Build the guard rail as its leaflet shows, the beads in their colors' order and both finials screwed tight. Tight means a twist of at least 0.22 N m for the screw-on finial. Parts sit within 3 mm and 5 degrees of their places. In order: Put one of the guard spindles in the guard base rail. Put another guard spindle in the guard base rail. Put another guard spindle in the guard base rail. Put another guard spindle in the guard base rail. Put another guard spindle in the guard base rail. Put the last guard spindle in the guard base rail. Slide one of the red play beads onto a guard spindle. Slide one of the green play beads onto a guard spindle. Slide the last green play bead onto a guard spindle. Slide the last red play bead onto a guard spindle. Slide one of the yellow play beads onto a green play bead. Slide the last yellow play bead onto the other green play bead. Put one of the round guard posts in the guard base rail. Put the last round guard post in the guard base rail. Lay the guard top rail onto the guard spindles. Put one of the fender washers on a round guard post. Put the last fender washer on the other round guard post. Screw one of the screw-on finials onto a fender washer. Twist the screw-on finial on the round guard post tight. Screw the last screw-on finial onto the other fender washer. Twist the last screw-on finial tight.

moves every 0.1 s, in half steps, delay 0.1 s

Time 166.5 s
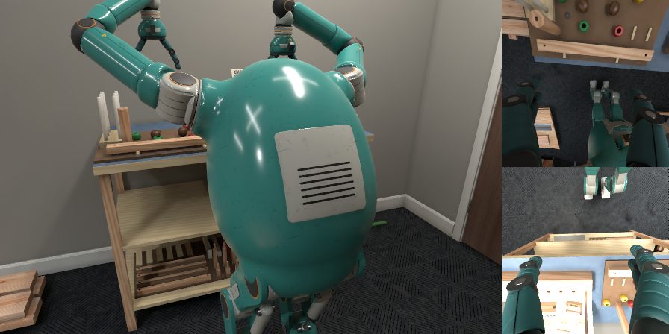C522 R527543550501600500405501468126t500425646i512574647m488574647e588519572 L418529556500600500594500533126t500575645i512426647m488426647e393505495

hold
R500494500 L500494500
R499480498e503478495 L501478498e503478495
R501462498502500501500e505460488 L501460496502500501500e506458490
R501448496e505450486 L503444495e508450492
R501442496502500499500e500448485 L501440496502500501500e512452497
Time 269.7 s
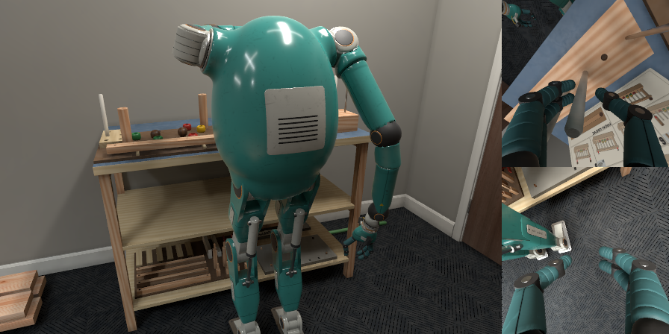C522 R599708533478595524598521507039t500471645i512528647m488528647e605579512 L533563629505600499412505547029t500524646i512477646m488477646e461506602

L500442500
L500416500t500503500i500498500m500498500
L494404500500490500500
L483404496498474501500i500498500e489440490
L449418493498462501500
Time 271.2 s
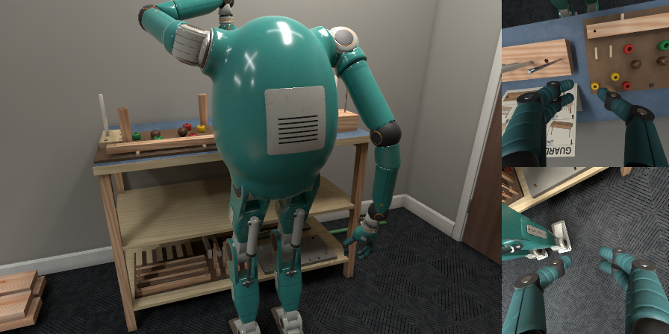C522 R599708533478595524598521507039t500471645i512528647m488528647e605579511 L467533618504600501402504482034t500527646i512475646m488475646e403492579

L372512477499478502500
L372516477499474502500
L373514479499472502500
L373514479499472502500
L373516479499474502500
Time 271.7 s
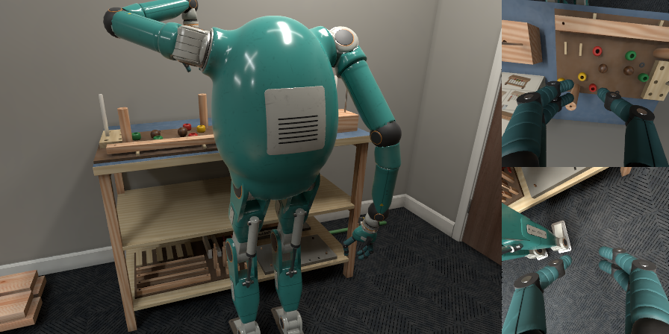C522 R599708533478595524598521507039t500471645i512528647m488528647e605579511 L436536613503600501408503461034t500527646i512475646m488475646e385495555

L372516477499476502500e468498417
L370516478501480502500
L373514479500484500500
L373514479500484500500
L373516479499482502500
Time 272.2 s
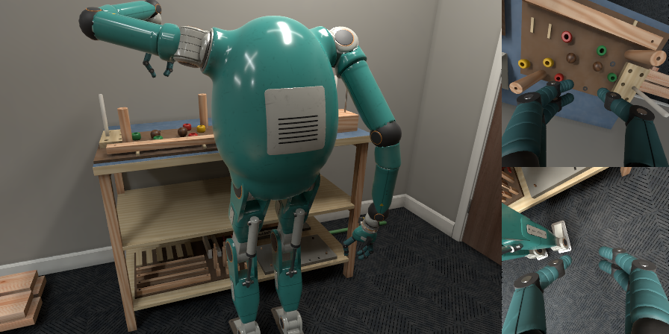C522 R599708533478595524598521507039t500471645i512528647m488528647e605579511 L401540607503600501417503444034t500527646i512475646m488475646e378495535

L373518479499480502500
L375520479501478502500
L373520479501476502500e498498478
L377520480499472502500
L383522481499466502500
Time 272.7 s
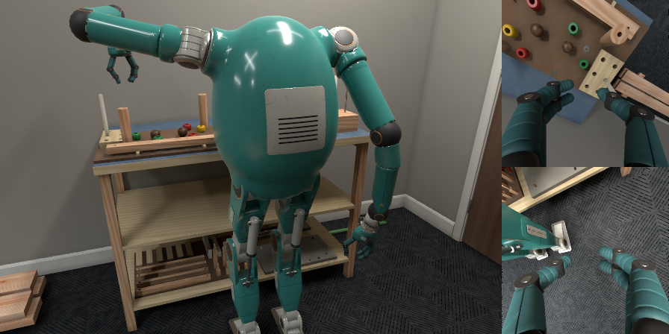C522 R599708533478595524598521507039t500471645i512528647m488528647e605579511 L366545601502600500431502428034t500527646i512475646m488475646e377496528

L409524484499464504500
L437522489501464504500
L468520496501474502500
L490520501501488502500
L501514502501496502500
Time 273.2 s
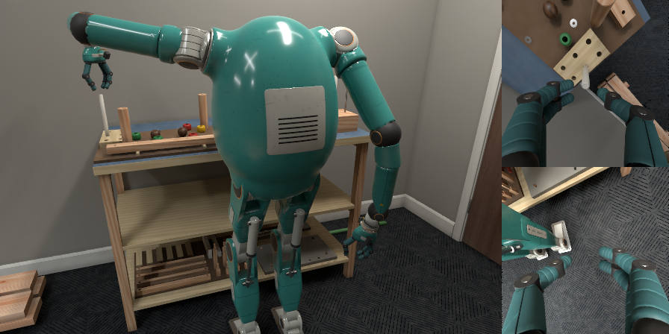C522 R599708533478595524598521507039t500471645i512528647m488528647e605579512 L348551598501600500453501412034t500527646i512475646m488475646e377499530

L500506500
L500502500
hold
hold
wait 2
L499514498498500501500
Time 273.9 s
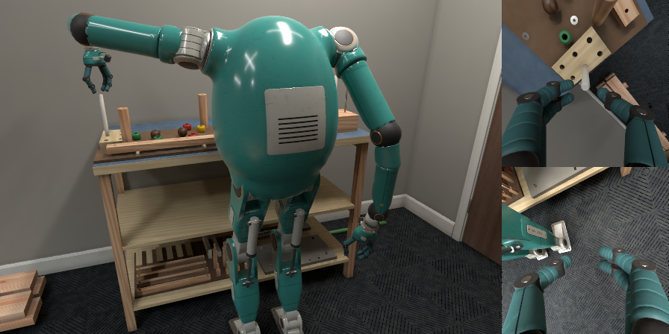C522 R599708533478595524598521507039t500471645i512528647m488528647e605579512 L348553598500600501454501411034t500527646i512475646m488475646e377499529

L499530498
L499552498
L499564498
L500566500
L498558501
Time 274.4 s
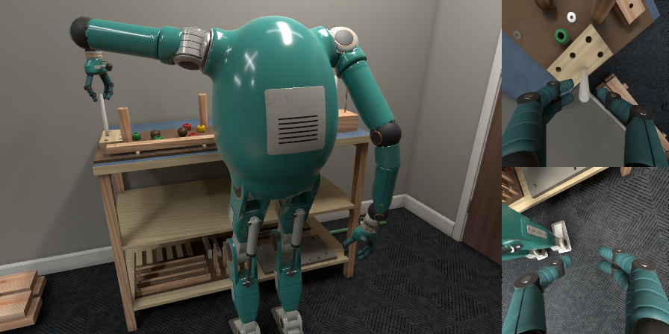C522 R599708533478595524598521507039t500471645i512528647m488528647e605579512 L348564598500600500454500411034t500527646i512475646m488475646e376504529

L500540500
L500524500
hold
hold
hold
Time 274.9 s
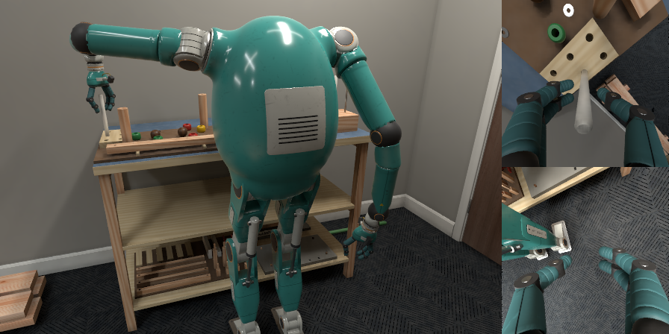C522 R599708533478595524598521507039t500471645i512528647m488528647e605579512 L347572598500600500454500411034t500527646i512475646m488475646e376506530

L500500500t500494500i500505500m500505500
hold
Lt500494500
Lt500494500i500505500m500505500
Lt500494500i500505500m500505500
Lt500494500i500505500m500505500
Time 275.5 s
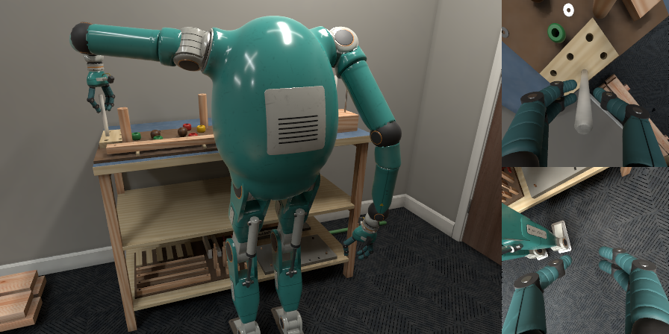C522 R599708533478595524598521507039t500471645i512528647m488528647e605579512 L347572598500600500454500411021t500519646i512481647m488481647e376506529

Lt500494500i500505500m500505500
Lt500494500i500505500m500505500
Lt500494500i500505500m500505500
Lt500497500i500505500m500505500
Lt500497498i500501499m500502499
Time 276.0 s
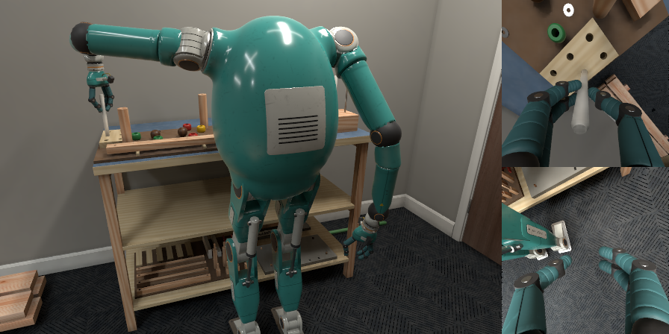C522 R599708533478595524598521507039t500471645i512528647m488528647e605579512 L347572598500600500454500411007t500511646i512487647m488487647e376506529

Lt500493497i500504498m500505498
Lt500489495i500506497m500507497
Lt500489495i500508497m500508497
Lt500489495m500509496
L500492500i500508497
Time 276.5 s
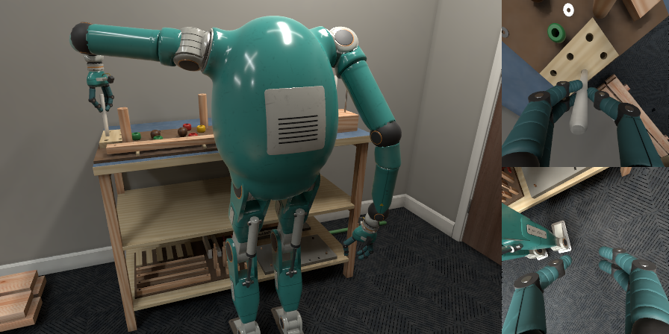C522 R599708533478595524598521507039t500471645i512528647m488528647e605579512 L347572598500600500454500411005t500510645i512488646m488487647e376506529

L500478500
L502460501500504500500
L506448500500512500500
L527444501500522500500
L561446503500534500500e504468483
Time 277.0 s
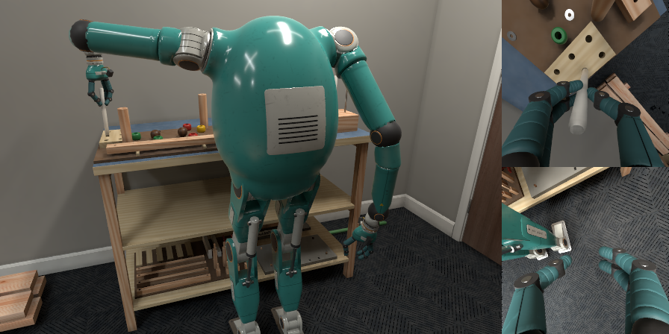C522 R599708533478595524598521507039t500471645i512528647m488528647e605579512 L349563598500600500449500414005t500510645i512488646m488488646e376502528

L592450505500540500500
L613456506498536501500
L624466507498532499500
L624472509499526498500
L626474509499522498500
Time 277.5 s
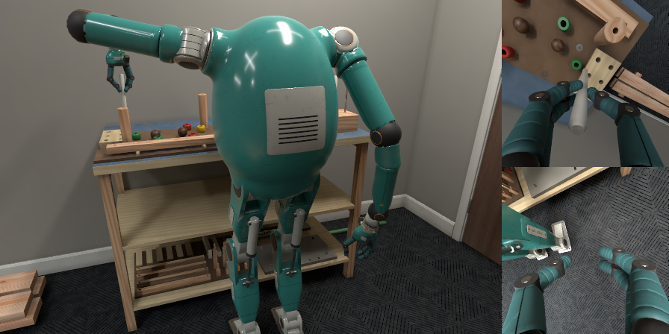C522 R599708533478595524598521507039t500471645i512528647m488528647e605579511 L376552600499600500424499435005t500510645i512488646m488488646e377496526

L631478510499522498500
L631478510499520498500
L628480508499518498500e507496550
L628482508499518498500e512494563
L628484508499518498500e517496574
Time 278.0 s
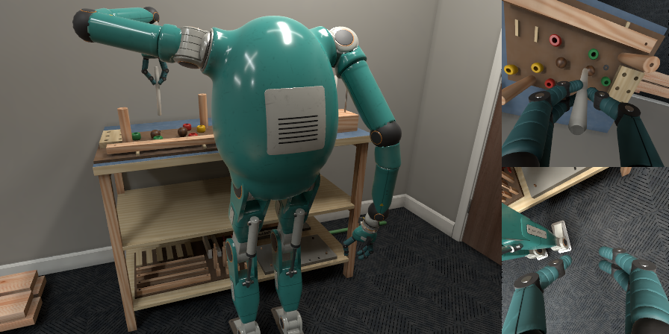C522 R599708533478595524598521507039t500471645i512528647m488528647e605579512 L415545602499600500412499452005t500510645i512489646m488488646e378496538

L629482510500522500500
L628484508500526500500
L628484508499526498500
L628484508499524498500
L629484510499522498500
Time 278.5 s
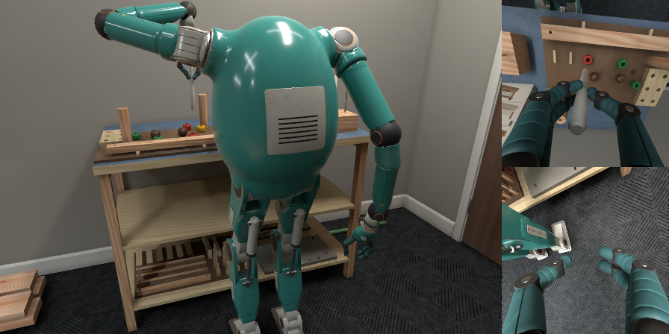C522 R599708533478595524598521507039t500471645i512528647m488528647e605579512 L446541604499600500404499471005t500510645i512489646m488488646e389495563

L629484510499520498500e578482593
L629486510499518498500e589478588
L629486512501518498500
L629490512499520498500
L628486514502522499500
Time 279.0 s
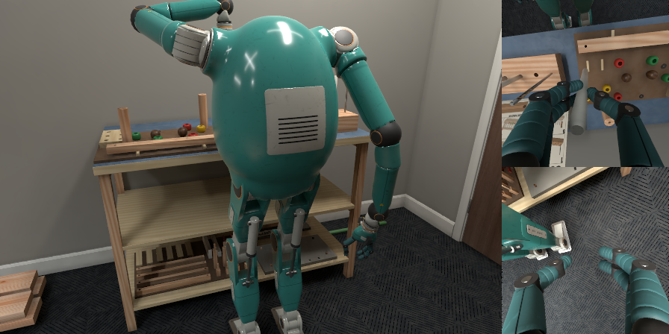C522 R599708533478595524598521507039t500471645i512528647m488528647e605579511 L485537607499600500400499491005t500510645i512489646m488488646e414490587

L628490516502526499500
L629494520499530498500
L621502527499534498500e614496533
L606510533501540498500
L575522541501542498500
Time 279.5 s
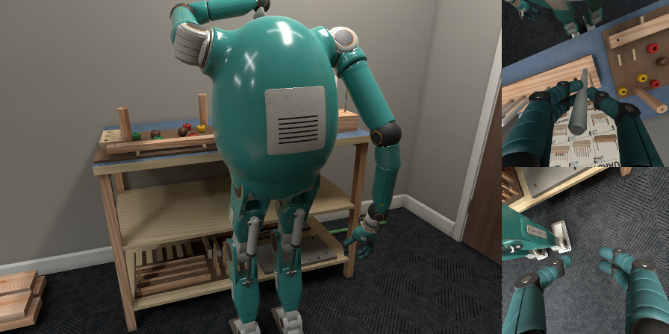C522 R599708533478595524598521507039t500471645i512528647m488528647e605579512 L515536612499600500401499517004t500510645i512489646m488488646e446489598

L531540548501536498500
L499554552502530499500
L486564549502524499500
L488560534502518499500
L494542516499510498500
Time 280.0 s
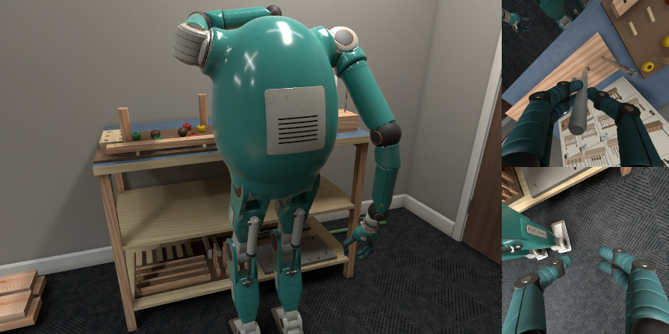C522 R599708533478595524598521507039t500471645i512528647m488528647e605579512 L521549624499600500410499544004t500510645i512489646m488488646e451499601

L499520504
L500510500502500499500
hold
hold
hold
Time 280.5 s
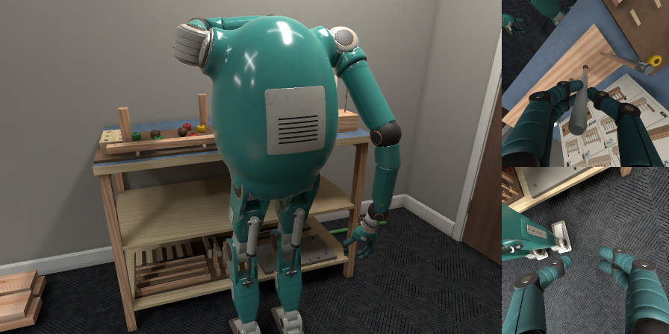C522 R599708533478595524598521507039t500471645i512528647m488528647e605579512 L520553625500600501412500547004t500510645i512489646m488488646e450501601

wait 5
L500502500
L501508502
L501512504
L503510503
L502510501
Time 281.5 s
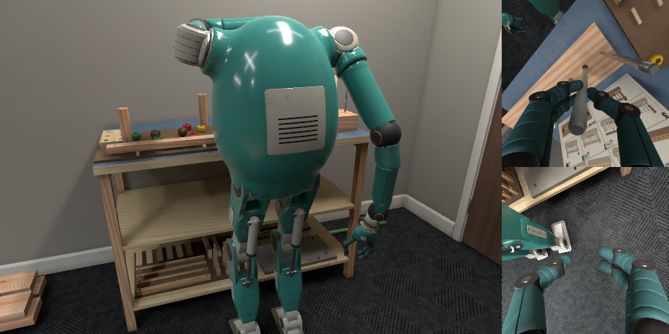C522 R599708533478595524598521507039t500471645i512528647m488528647e605579512 L521555626500600501412500547004t500510645i512489646m488488646e450502601

L500512500
L498512499
L498510499499500498500
L495510497501500498500
R500500500 L500500500500500500500
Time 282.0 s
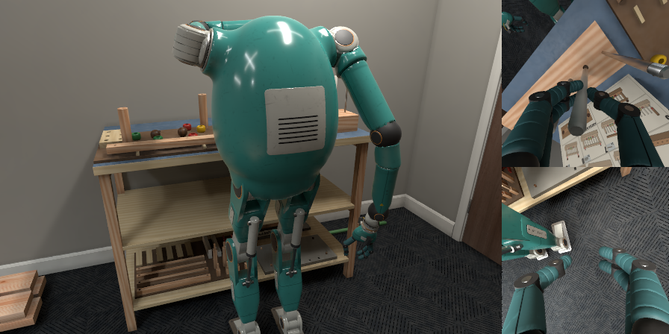C522 R599708533478595524598521507039t500471645i512528647m488528647e605579512 L520557626501600502412500547004t500509645i512489646m488488646e449503601

L503500503500500500500
hold
Lt500491496m500510496
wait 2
L500500500
L502494501
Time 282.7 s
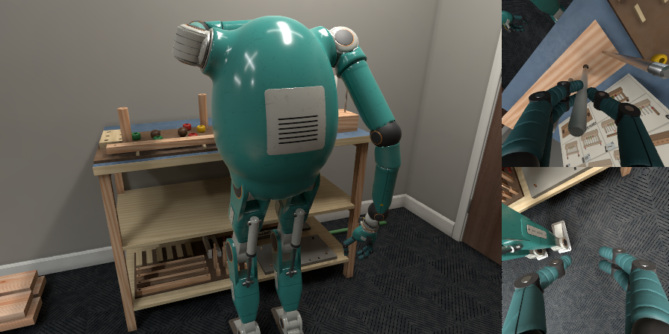C522 R599708533478595524598521507039t500471645i512528647m488528647e605579512 L521557626501600501412500547004t500510645i512489646m488488646e450503601

L503488503
L503488503
L503490503
L501492502
hold
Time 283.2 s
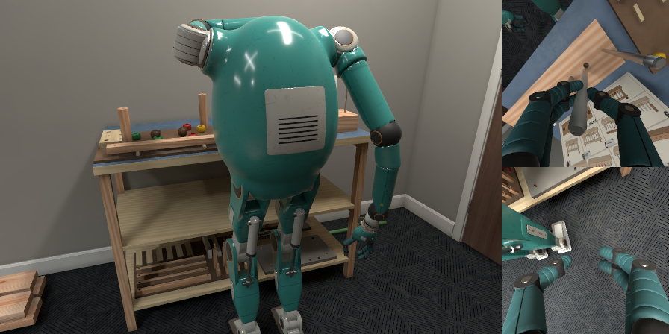C522 R599708533478595524598521507039t500471645i512528647m488528647e605579512 L521555627501600501412500547004t500510645i512489646m488488646e451502601

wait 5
L499502498
L499504496
L498506492
L498508492
L499510496
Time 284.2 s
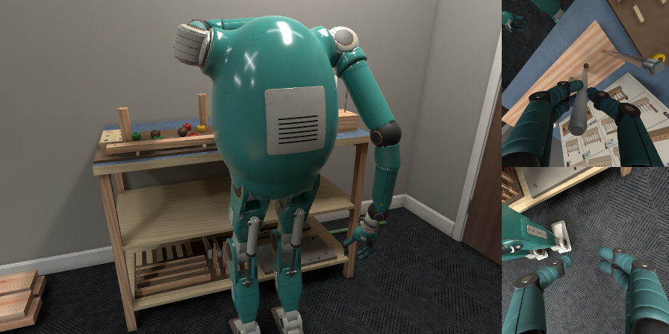C522 R599708533478595524598521507039t500471645i512528647m488528647e605579512 L521556626501600501412500547004t500510645i512489646m488488646e450503601

L500512500
L498512501499500498500
L496510499501500496500
L500500500500500500500
hold
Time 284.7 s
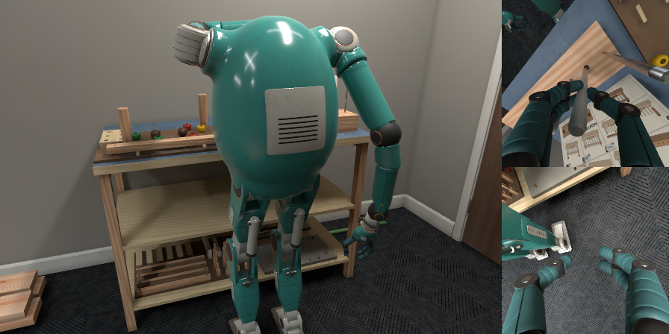C522 R599708533478595524598521507039t500471645i512528647m488528647e605579512 L520557625502600501412501547004t500510645i512489646m488488646e449504601

L504500501500500500500
hold
hold
hold
L503494503501500498500
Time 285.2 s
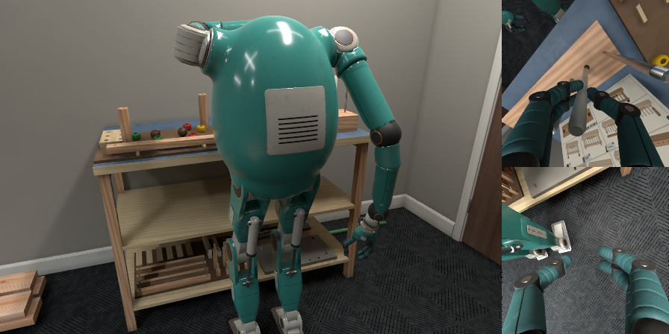C522 R599708533478595524598521507039t500471645i512528647m488528647e605579512 L521557625502600501412501547004t500510645i512489646m488488646e449504601

L503488503
L501486504
L501490504
L501494502
hold
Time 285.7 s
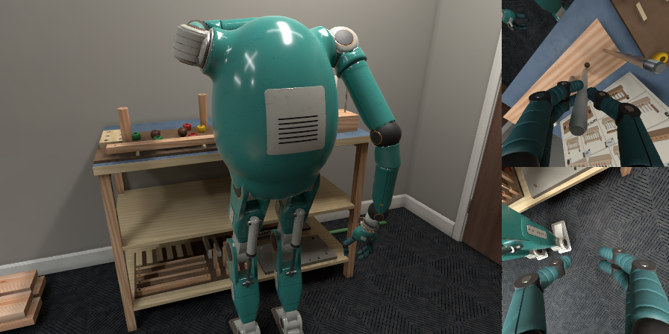C522 R599708533478595524598521507039t500471645i512528647m488528647e605579512 L521555626503600502412502547004t500510645i512489646m488488646e449503601

hold
L500500500
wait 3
L499502498
L497504497
L493506496
L492508494
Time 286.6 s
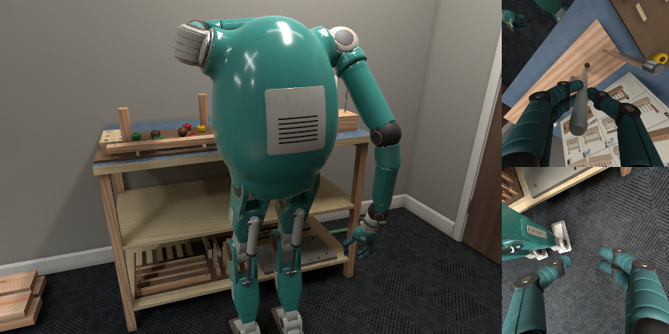C522 R599708533478595524598521507039t500471645i512528647m488528647e605579512 L520555626503600502412502547004t500510645i512489646m488488646e448503601

L494508493
L494506493
L492506494
L492506494
L495508495
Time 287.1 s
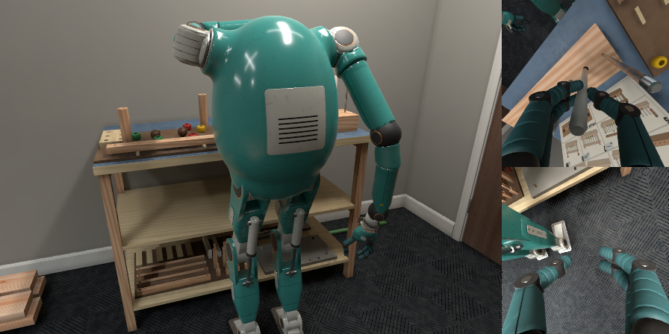C522 R599708533478595524598521507039t500471645i512528647m488528647e605579512 L519557624503600502412502547004t500510645i512489646m488488646e446504601

L497510497
L499510498
L500510500498502501500
L501512502
L501512502498500501500
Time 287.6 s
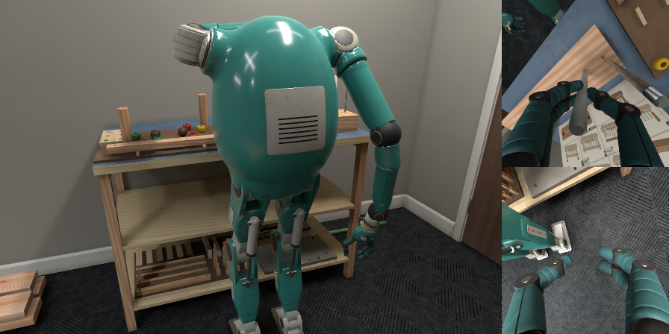C522 R599708533478595524598521507039t500471645i512528647m488528647e605579512 L518560624503600501412502548004t500510645i512489646m488488646e445506601

L501510502
L499510502
L499512502498500501500
L499512502
L500512500
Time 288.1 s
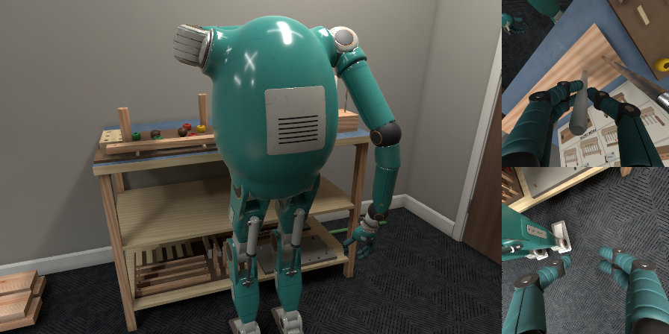C522 R599708533478595524598521507039t500471645i512528647m488528647e605579512 L518563624503600500412503547004t500510645i512489646m488488646e446508601

L500512500
L500512500
L500500500
L500498500
hold
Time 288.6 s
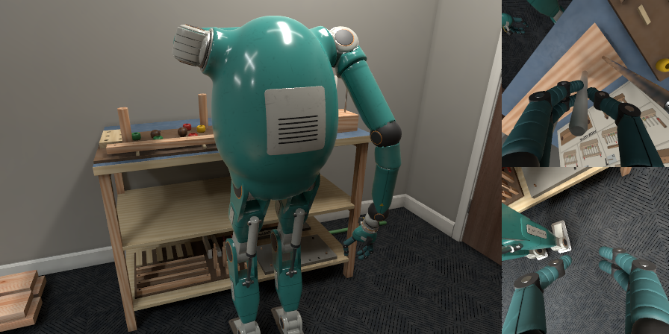C522 R599708533478595524598521507039t500471645i512528647m488528647e605579511 L518564624503600500412503547004t500510645i512489646m488488646e446508601

hold
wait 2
L501492502
L501484502
L501474504
L501470504
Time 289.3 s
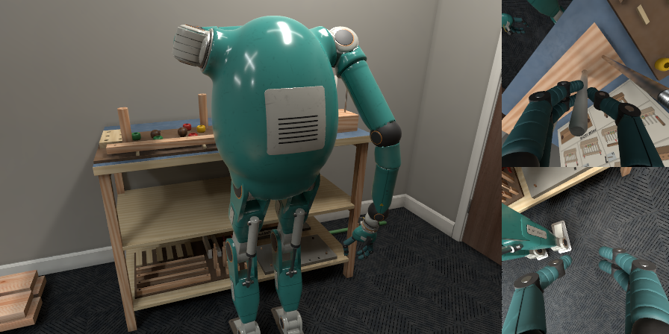C522 R599708533478595524598521507039t500471645i512528647m488528647e605579512 L519561625503600500412502547004t500510645i512489646m488488646e446507601

L503474503
L502484501
L500494500
L500498500
L500498500
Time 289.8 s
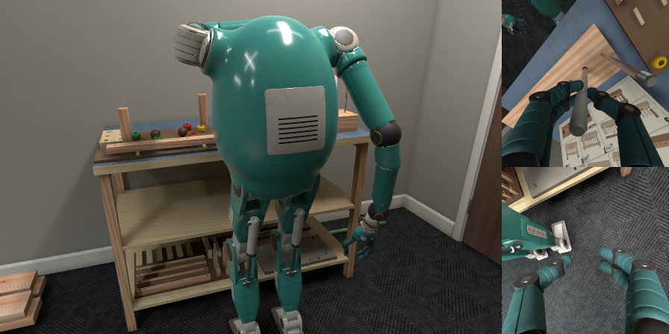C522 R599708533478595524598521507039t500471645i512528647m488528647e605579512 L519557625503600500412503547004t500510645i512489646m488488646e447505601

hold
hold
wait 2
L501504502
L501508502
L501510502
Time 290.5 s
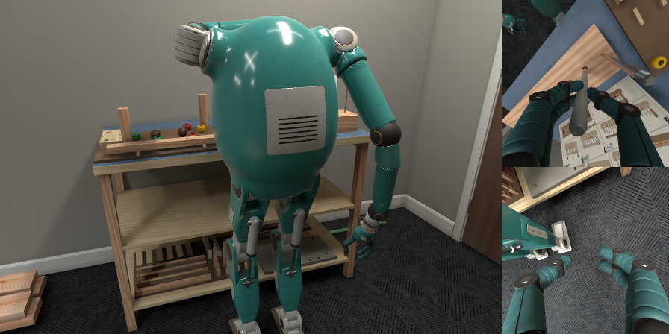C522 R599708533478595524598521507039t500471645i512528647m488528647e605579512 L519557625503600500412502547004t500510645i512489646m488488646e447505601

L500510500
L500514500
L500500500
hold
hold
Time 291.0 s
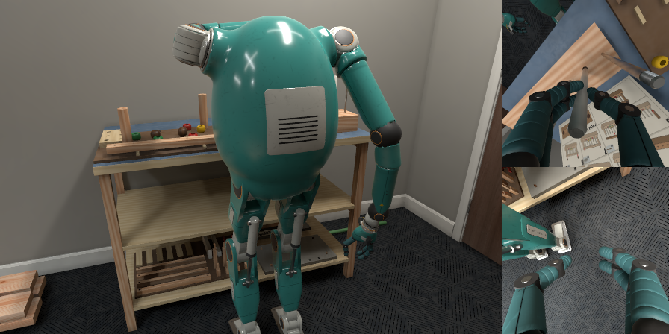C522 R599708533478595524598521507039t500471645i512528647m488528647e605579511 L519558625503600500412503547004t500510645i512489646m488488646e447505601

hold
hold
hold
L503496503
L503492505
hold
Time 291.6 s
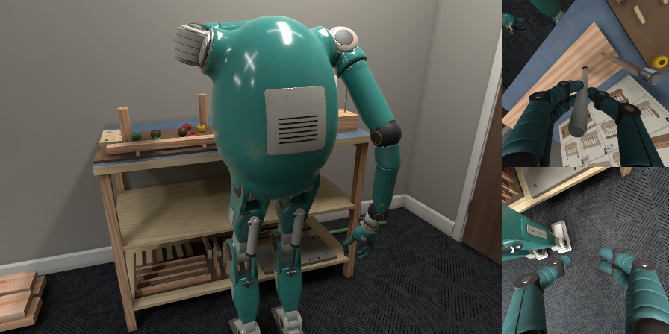C522 R599708533478595524598521507039t500471645i512528647m488528647e605579512 L519557626503600500412502547004t500510645i512489646m488488646e448505601

L501498502
hold
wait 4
L499500498
L498504494
L496506493
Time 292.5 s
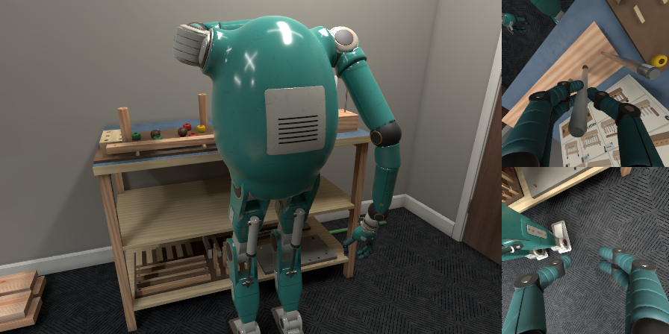C522 R599708533478595524598521507039t500471645i512528647m488528647e605579512 L519557625503600500412502547004t500510645i512489646m488488646e448505601

L496506491
L498506492
L499510496
L500512500
L500512500
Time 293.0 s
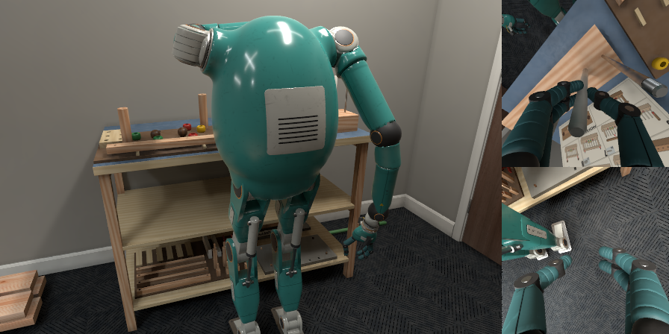C522 R599708533478595524598521507039t500471645i512528647m488528647e605579512 L519559624503600500412502547004t500510645i512489646m488488646e446506601

L500510500499500498500
L498510499
L498512501
L500512500
L500512500
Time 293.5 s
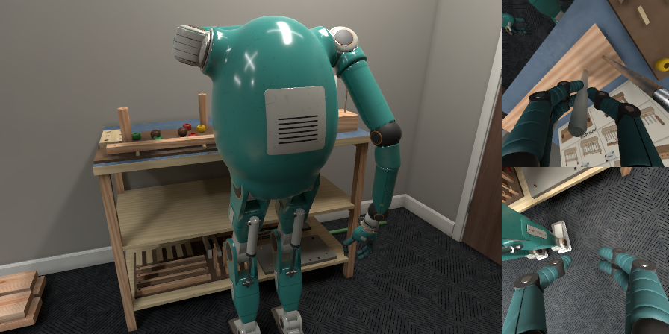C522 R599708533478595524598521507039t500471645i512528647m488528647e605579512 L519562624504600500412503547004t500510645i512489646m488488646e446508601

L500510500
L499510498
L499512498
L498512501499500498500
L500500500500500500500
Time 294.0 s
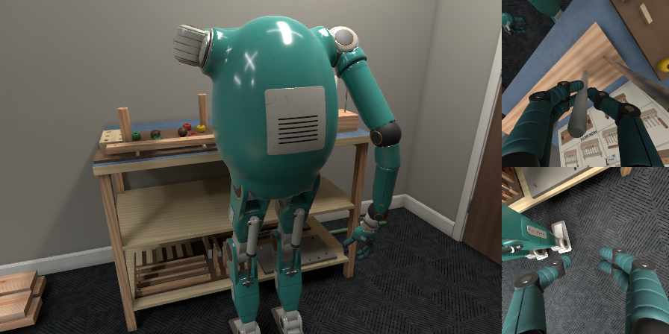C522 R599708533478595524598521507039t500471645i512528647m488528647e605579512 L519564624504600500412504547004t500510645i512490645m488488645e445510601

Lt500490496i500505498m500509497
L500500500
hold
hold
hold
L501492502
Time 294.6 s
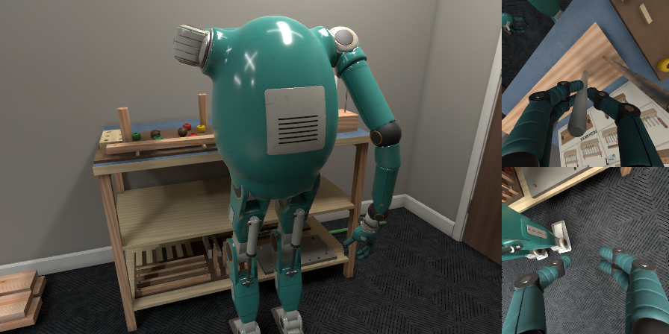C522 R599708533478595524598521507039t500471645i512528647m488528647e605579512 L518564624504600500412503547004t500510645i512489646m488488646e445509601

L501484502
L501474504
L501468504
L503474503
L501486502
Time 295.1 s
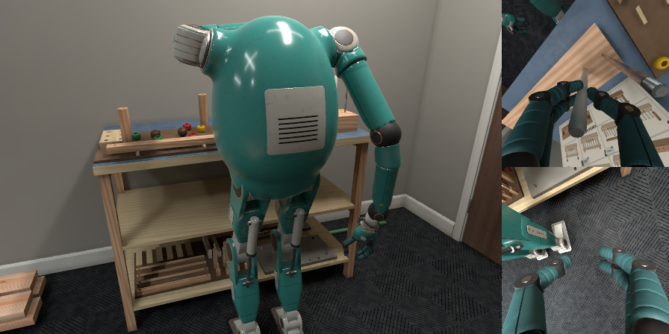C522 R599708533478595524598521507039t500471645i512528647m488528647e605579512 L519558625504600500412503547004t500510645i512489646m488488646e446506601

L501492502
hold
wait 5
L499500498
L498500494
L498502494
